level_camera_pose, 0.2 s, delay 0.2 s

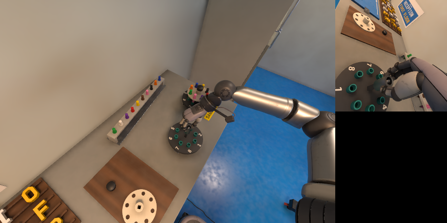R 126 515 323, -2 100 -4, -96 -3 -26, 16, tips 12 25 104, 20 54 106, 5 52 106, -8 36 47. Base. Camera 630, 6 79 61, 100 -8 0
R531629331498600496404497474016t500500500i500500500m500500500r500500500 B500500500

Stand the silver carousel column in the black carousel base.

R532639331498600496404497474000t502514496i499493498m500493497
